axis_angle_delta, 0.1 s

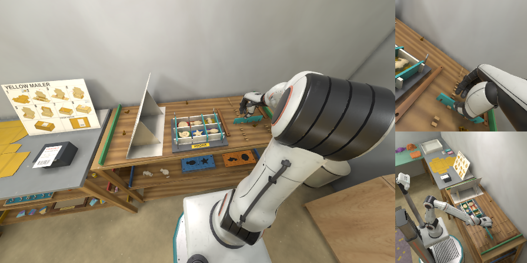R 576 -247 93, 11 0 -99, 99 -1 11, 18, tips 22 46 177, 33 86 179, 9 86 178, -14 57 94, -31 55 84. Base. Camera 17 143 652, 64 -10 -76, -16 -99 0

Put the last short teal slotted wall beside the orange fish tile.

position: 0.0 0.2 -1.7; rotation: -0.97 0.24 0.00 0.5; gripper: 1.8; thumb: 0.0 -0.1 0.0; middle: 0.0 0.0 0.0; ring: 0.0 0.0 0.0; little: 0.1 0.0 0.0
base: 0.0 0.0 0.0
